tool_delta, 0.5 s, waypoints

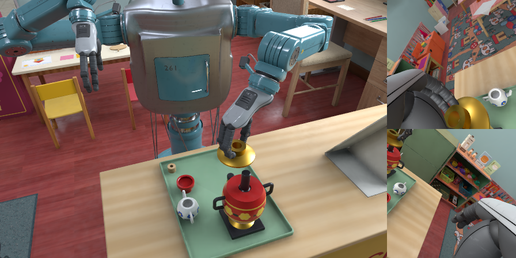R -275 373 724, 0 100 0, 9 0 -100, 96, tips 15 -12 123, 21 106 124, 4 106 125. L 80 446 509, 0 100 0, 71 0 71, 34, tips 15 -21 124, 22 -70 125, 4 -70 126. Base. Camera 682, -2 61 79, 100 3 0

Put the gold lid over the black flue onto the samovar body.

R500500500 L459488512500499500485t501481496i499510497m500507498 B500500500
